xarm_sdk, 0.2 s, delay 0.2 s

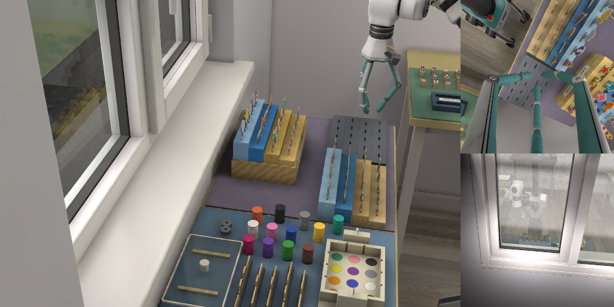R 537 -81 165, -1 3 -100, 100 9 0, 26, tips 0 -20 199, 17 10 199, -17 10 200. Base. Camera 453 1395 937, 26 -80 -54, -95 -31 0
arm.set_servo_cartesian([536.9, -81.4, 164.7, -179.8, -1.9, 95.2])
arm.set_gripper_position(127)
arm.move_thumb(0.0, -19.6, 199.1)
arm.move_index(16.9, 9.5, 199.4)
arm.move_middle(-16.8, 9.8, 199.5)
base.move(0.0, 0.0, 0.0)

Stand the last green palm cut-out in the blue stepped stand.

arm.set_servo_cartesian([536.9, -140.4, 165.1, -179.6, -1.6, 95.2])
arm.set_gripper_position(128)
arm.move_thumb(0.0, -20.3, 198.9)
arm.move_index(17.1, 9.7, 199.5)
arm.move_middle(-17.1, 10.0, 199.6)
